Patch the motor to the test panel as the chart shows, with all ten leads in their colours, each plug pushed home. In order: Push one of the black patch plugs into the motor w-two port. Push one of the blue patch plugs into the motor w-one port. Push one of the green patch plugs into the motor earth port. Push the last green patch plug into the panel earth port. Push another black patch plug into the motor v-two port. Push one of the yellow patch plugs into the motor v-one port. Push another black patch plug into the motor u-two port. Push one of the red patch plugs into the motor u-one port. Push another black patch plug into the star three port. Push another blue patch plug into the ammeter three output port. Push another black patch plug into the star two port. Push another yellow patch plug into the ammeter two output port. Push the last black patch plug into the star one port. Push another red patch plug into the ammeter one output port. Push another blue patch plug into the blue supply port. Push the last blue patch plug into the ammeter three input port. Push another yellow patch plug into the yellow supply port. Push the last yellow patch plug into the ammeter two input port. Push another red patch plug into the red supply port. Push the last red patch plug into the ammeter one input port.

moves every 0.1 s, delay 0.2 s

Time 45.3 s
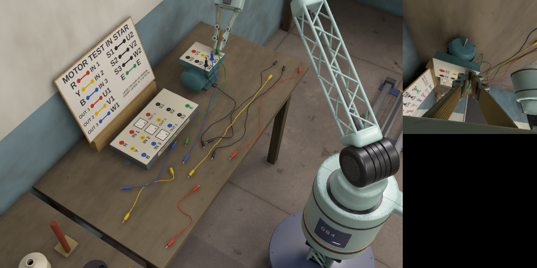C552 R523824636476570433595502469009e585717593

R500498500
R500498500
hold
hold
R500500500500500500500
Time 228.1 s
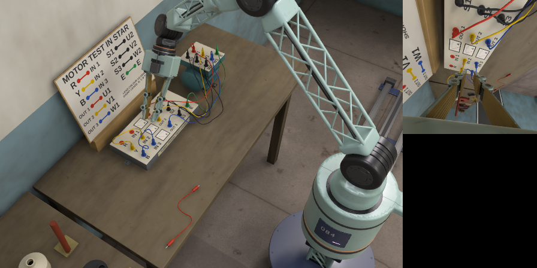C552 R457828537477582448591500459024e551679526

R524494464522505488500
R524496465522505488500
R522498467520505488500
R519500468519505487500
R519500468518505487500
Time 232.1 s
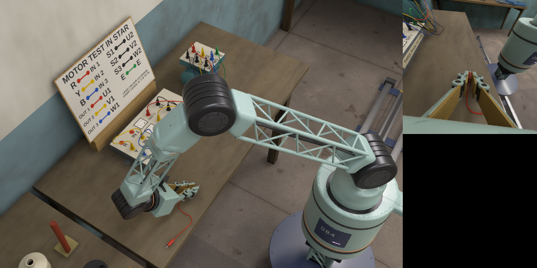C552 R494862477556564553568500427009e509707443

R478472505492497508500
R464474508484496515500
R452481511478493520500
R447485514473492524500
R447486515471491525500
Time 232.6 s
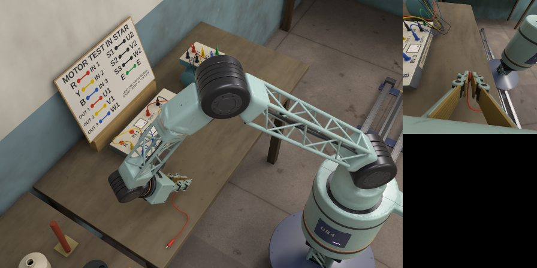C552 R482850479542580543573499431009e522689453

R455487515473492522500
R463491513478494519500
R468494512481495516500
R470494513481495514500
R469496514481495513500
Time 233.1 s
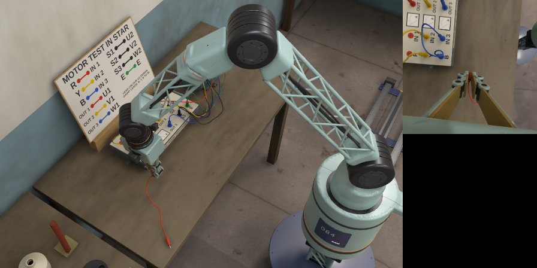C552 R458844486505600505582499443009e537676476

R470497514481495513500
R470497514481495513500
R467496519479495513500
R463497523477495512500
R461496529477495512500
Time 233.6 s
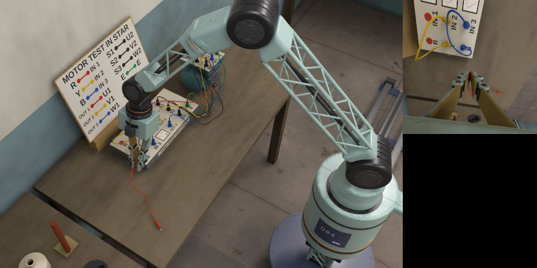C552 R442841494485595473588499452009e535681497

R460492538480496511500
R462489548484497509500
R471487555490499506500
R483488557
R503491554
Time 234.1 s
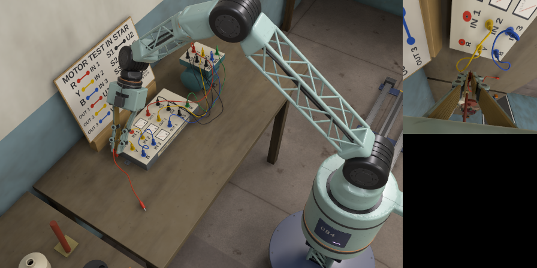C552 R422836514477578442592498460009e526701523

R517499547
R518511532
R510524515
R504527497
R501521487
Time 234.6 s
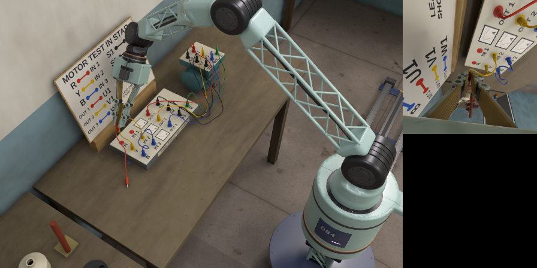C552 R425836538473576441591501459009e529705536

R500510485
R500503489
hold
R500500499
hold
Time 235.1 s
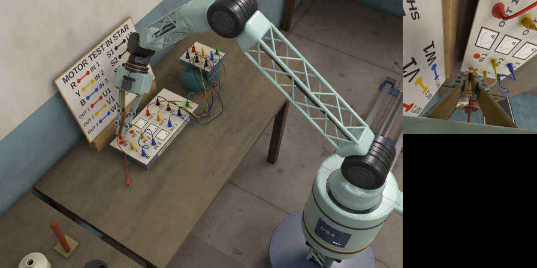C552 R426843533473577441591500459009e527706534

hold
hold
R500503500500500501500
R501506500500500502500
R500508500
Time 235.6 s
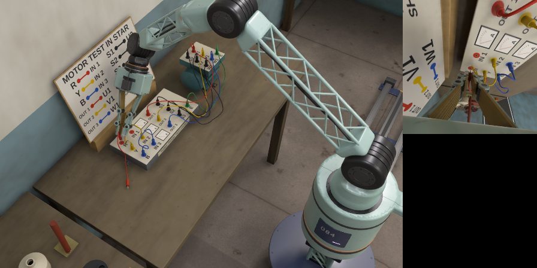C552 R426844533473576441591500459009e527706534

R500507500
R500506500
R500505500
hold
hold
